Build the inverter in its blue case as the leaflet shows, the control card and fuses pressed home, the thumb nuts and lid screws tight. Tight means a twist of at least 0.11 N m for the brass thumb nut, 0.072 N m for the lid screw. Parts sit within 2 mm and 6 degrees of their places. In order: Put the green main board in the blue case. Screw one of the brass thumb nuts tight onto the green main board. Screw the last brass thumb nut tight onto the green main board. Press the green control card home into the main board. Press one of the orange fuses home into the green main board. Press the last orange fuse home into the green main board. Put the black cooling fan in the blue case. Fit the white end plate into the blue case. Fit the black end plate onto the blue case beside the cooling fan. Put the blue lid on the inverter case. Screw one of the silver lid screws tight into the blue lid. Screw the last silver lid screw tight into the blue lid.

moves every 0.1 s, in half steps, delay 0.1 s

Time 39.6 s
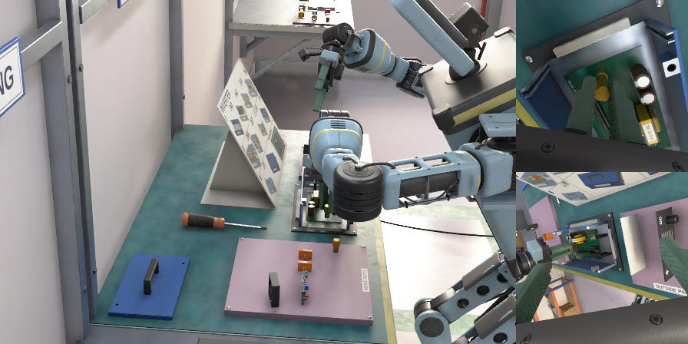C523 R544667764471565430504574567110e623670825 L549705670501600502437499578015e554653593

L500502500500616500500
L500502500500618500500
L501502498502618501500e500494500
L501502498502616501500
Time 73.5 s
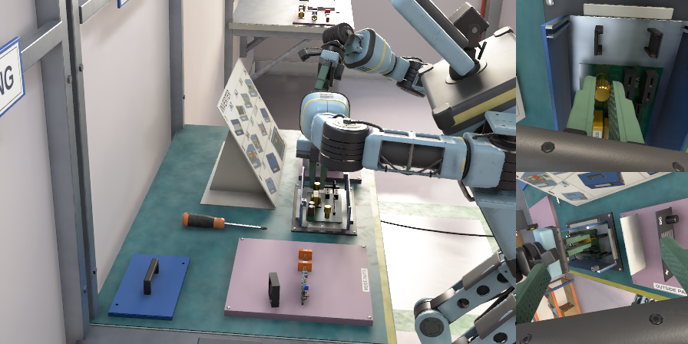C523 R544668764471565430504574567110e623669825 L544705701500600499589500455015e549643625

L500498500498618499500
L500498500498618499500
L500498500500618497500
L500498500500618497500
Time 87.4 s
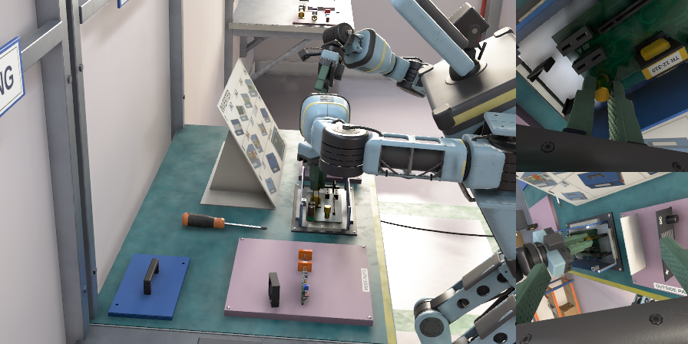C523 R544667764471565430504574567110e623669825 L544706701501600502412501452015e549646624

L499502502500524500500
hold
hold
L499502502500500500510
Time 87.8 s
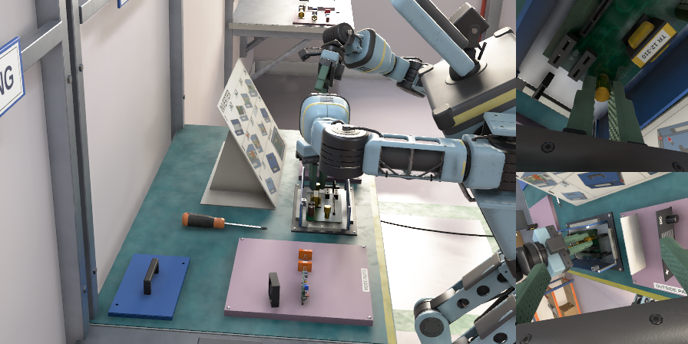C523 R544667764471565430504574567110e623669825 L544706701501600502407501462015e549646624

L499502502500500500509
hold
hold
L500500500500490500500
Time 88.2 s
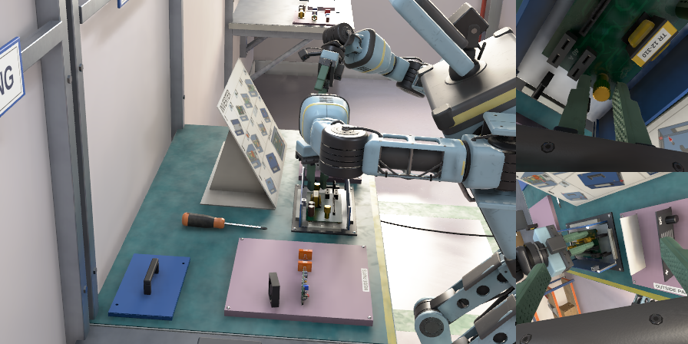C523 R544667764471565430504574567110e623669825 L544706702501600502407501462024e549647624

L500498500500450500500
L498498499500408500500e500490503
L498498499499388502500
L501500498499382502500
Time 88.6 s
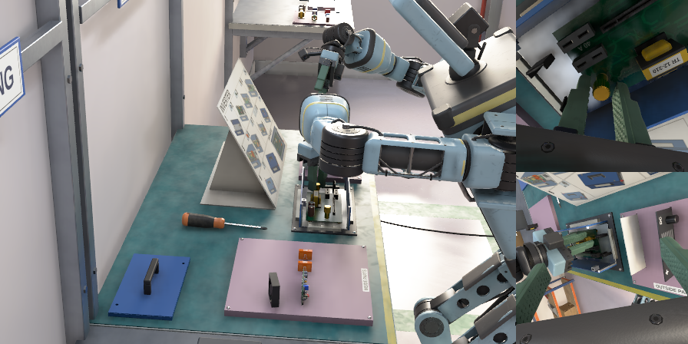C523 R544667764471565430504574567110e623669825 L544706701500600501442501418024e549645624

L501500498500382500500
L500500500502382501500
L500500500502382501500e500492503
L500500500500382500500
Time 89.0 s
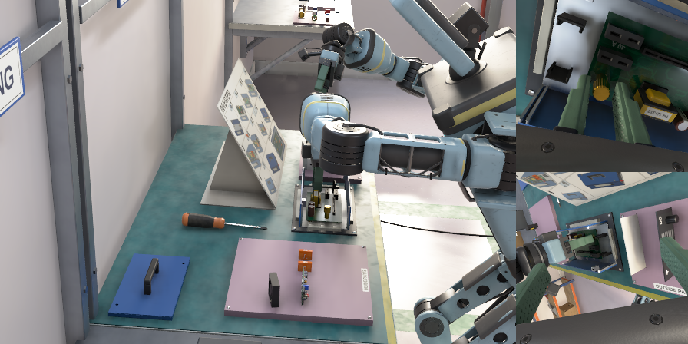C523 R544668764471565430504574567110e623669825 L544706701499600500527500404024e549644625

L500500500500382500500
L500500500500382500500
L500500500500382500500
L500500500500384500500
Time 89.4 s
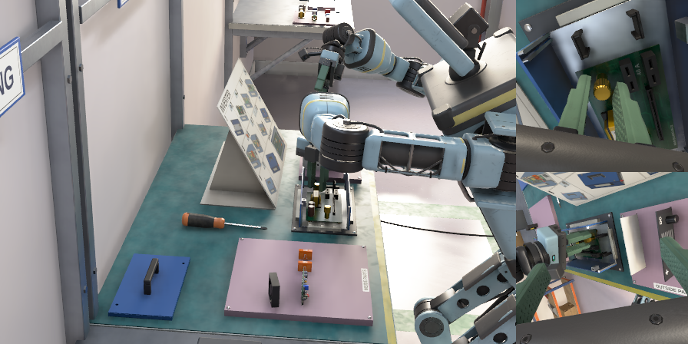C523 R544667764471565430504574567110e623669825 L544706701501600499591499459024e549644625

L500500500499384502500e502488501
L500500500499382502500
L502500501500382500500
L502502501500382500500
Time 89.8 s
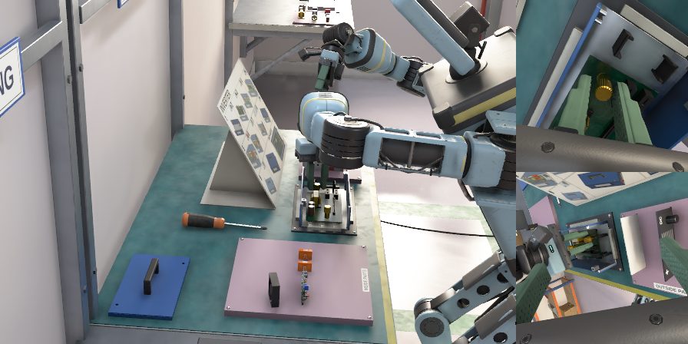C523 R544668764471565430504574567110e624669825 L544706701502600499590498544024e549643626

L500500500500382503500
L500498500500382503500
L500498500500384500500e501486496
L500500500500382500500
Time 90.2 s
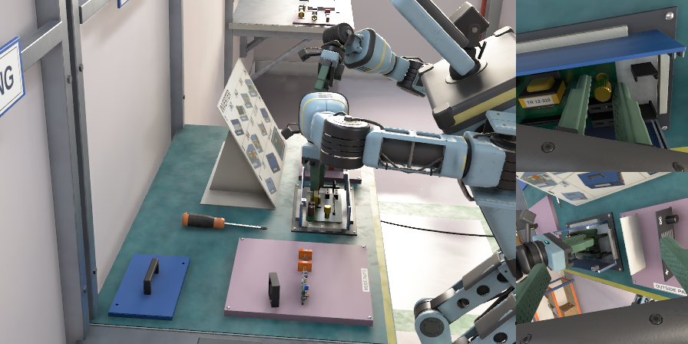C523 R544667764471565430504574567110e624669825 L544706701503600500524499597024e549641625

L500500500500382500500
L500500500500382500500
L500500500500382500500
L500500500500390500477
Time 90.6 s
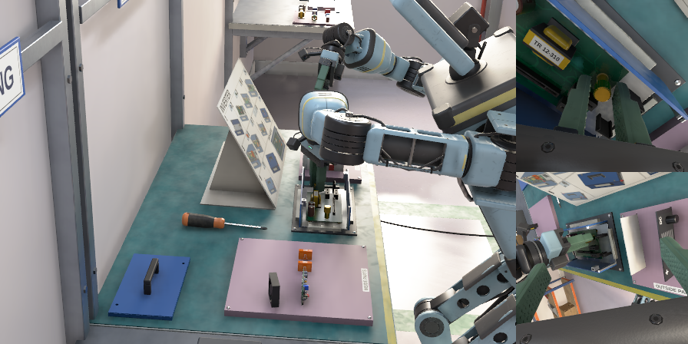C523 R544667764471565430504574567110e623669825 L544706701503600502440500580024e549640625

L500500500500432500500
L500500500500476500500
hold
hold
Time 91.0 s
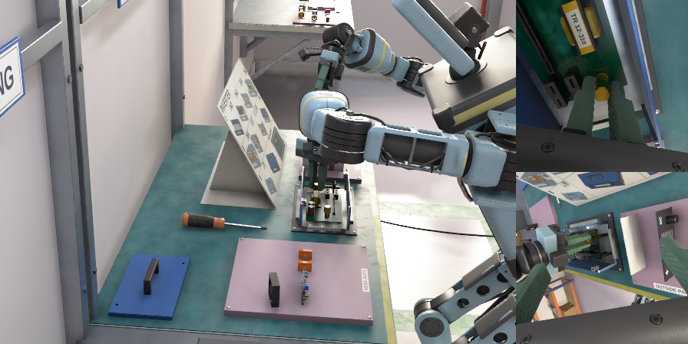C523 R544667764471565430504574567110e624669825 L544706701502600502419501558015e549639624

hold
L500500500500548500500
L500502500500598500500
L500502500500616500500
L500502500500618500500e499504507
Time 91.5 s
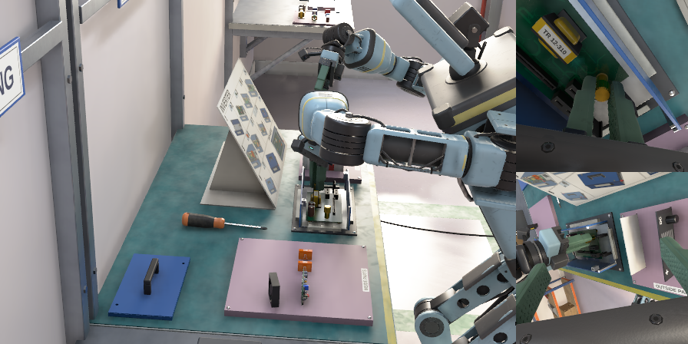C523 R544667764471565430504574567110e624669825 L544706701503600501463500593015e549641625

L501502498500618500500
L501502498498618499500
L500502497498618499500
L500502497500618500500
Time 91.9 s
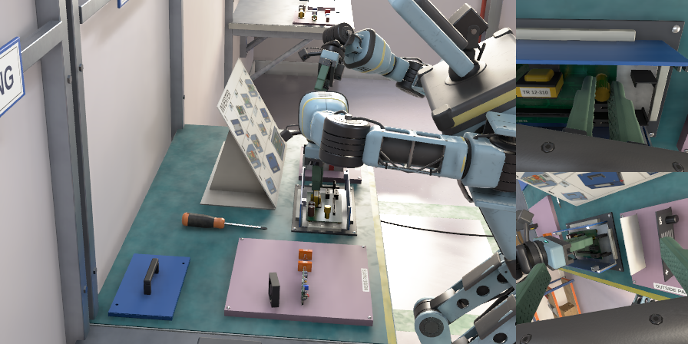C523 R544667764471565430504574567110e623669825 L544706702503600500548499588015e549642625

L500502497500616500500
L500502497498616499500
L500502497498618499500e500502503
L500502497498618499500
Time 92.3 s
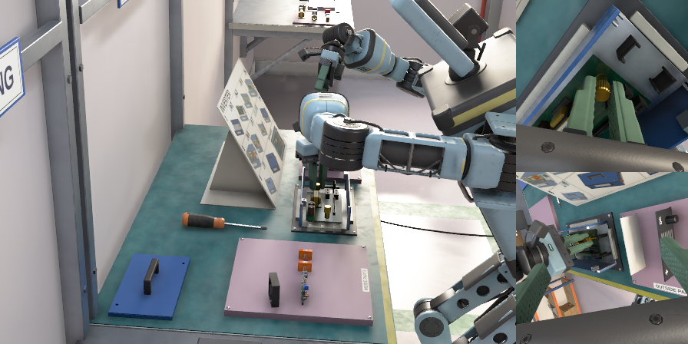C523 R544667764471565430504574567110e623669825 L544706702501600499598499519015e549643626

L498502496498618499500
L498502496498618499500
L497502497498618499500
L497502497498618499500e500498500
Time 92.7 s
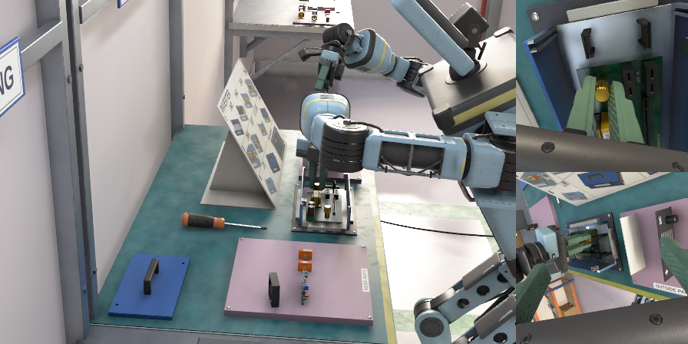C523 R544668764471565430504574567110e623669825 L544706702500600499577500436015e549645625

L497502497498618499500
L497502497500618500500
L498502499500618500500
L498502499498616499500
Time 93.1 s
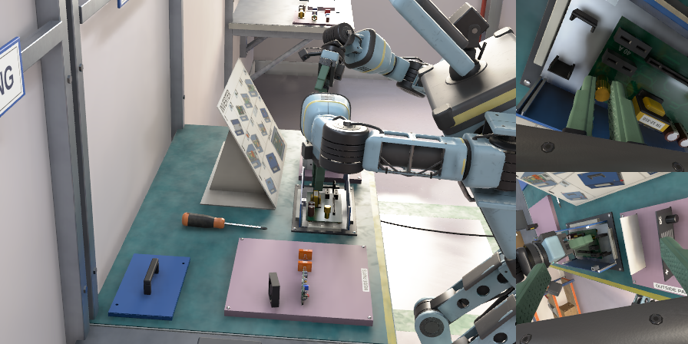C523 R544667764471565430504574567110e623669825 L544706702499600501500501400015e549645624

L498502499498618499500
L498502499500618500500
L498502499500620500500
L498502499500612500500e500498500
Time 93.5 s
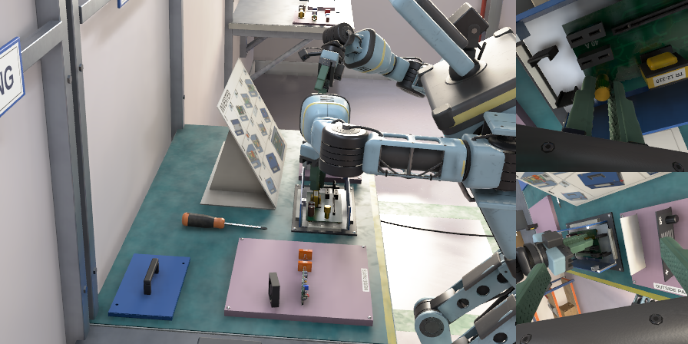C523 R544667764471565430504574567110e623669825 L544706702500600502424502435015e549646624

L500502500498570499500
L498500499500526500500
hold
hold
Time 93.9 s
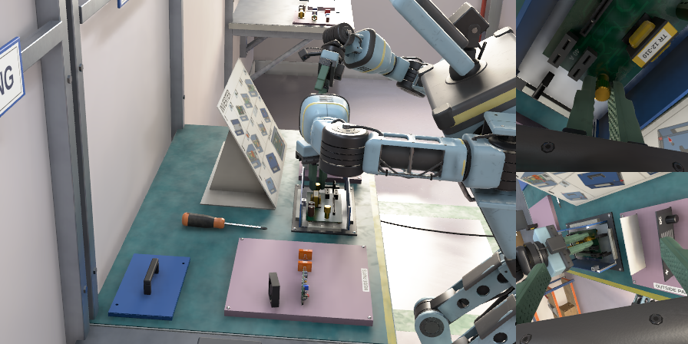C523 R544668764471565430504574567110e623669825 L544706702501600502407502462015e549646624

L498500499500500500510
hold
L500500500
hold
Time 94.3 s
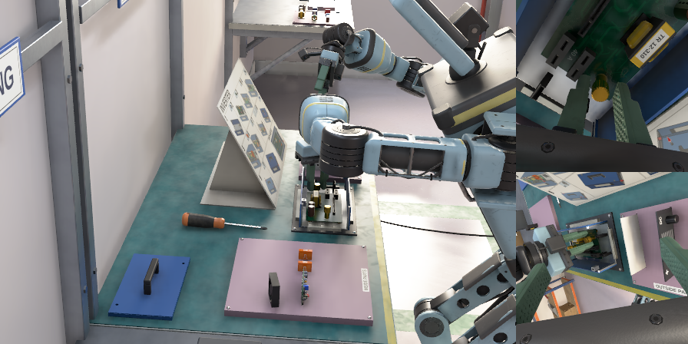C523 R544667764471565430504574567110e623669825 L544706701501600502407502462025e549646623

L502500501
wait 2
L500488500
L500474500500498500500
L500468500500492500500
L501470498500482500500
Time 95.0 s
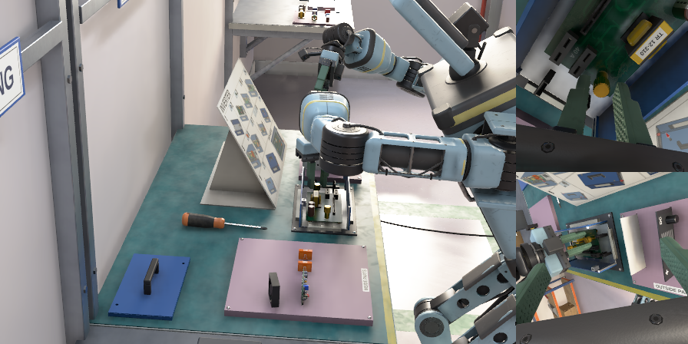C523 R544667764471565430504574567110e623669825 L544702701501600502408502461025e549644623

L502476488500460500500
L502484478500438500500
L504492467500424500500
L506496461498416499500
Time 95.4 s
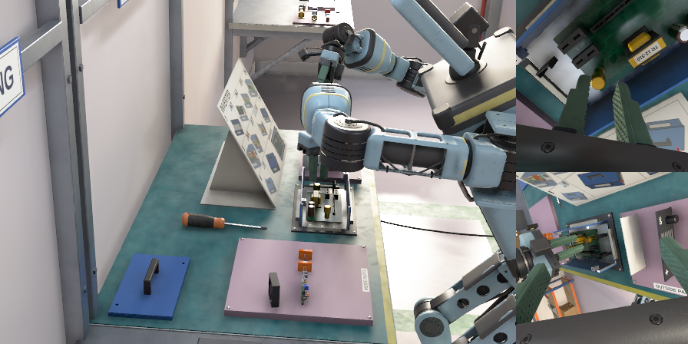C523 R544667764471565430504574567110e623669825 L545698698500600502427502432025e549641619

L506500458498414499500
L506502458500414500500e504488464
L506502458500412500500
L506500458500412500500
